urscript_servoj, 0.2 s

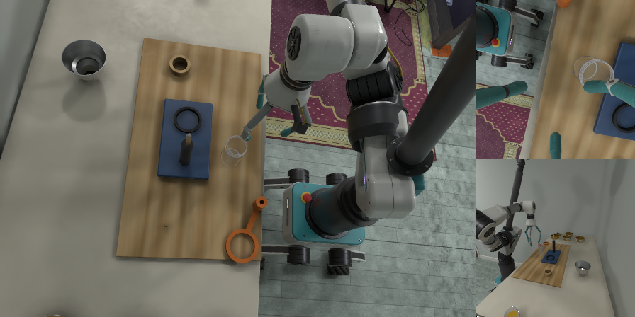R joints 155 40 -77 132 140 -96 115, 410 -69 129, 0 0 -100, 96 -28 0, 82, tips 0 -47 200, 41 23 199, -41 23 199. Torso joints 86. Camera 587 262 817, -17 -33 -93, -98 -6 19
servoj([2.7043, 0.6952, -1.3368, 2.2967, 2.4494, -1.6795, 2.0001])
rq_move(136)
set_thumb([0.000, -0.047, 0.200])
set_index([0.041, 0.023, 0.199])
set_middle([-0.041, 0.023, 0.199])
set_torso([0.086])

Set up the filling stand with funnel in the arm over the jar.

servoj([2.6807, 0.6533, -1.3585, 2.2591, 2.4050, -1.6739, 1.9917])
rq_move(135)
set_thumb([0.000, -0.048, 0.200])
set_index([0.041, 0.024, 0.199])
set_middle([-0.041, 0.023, 0.200])
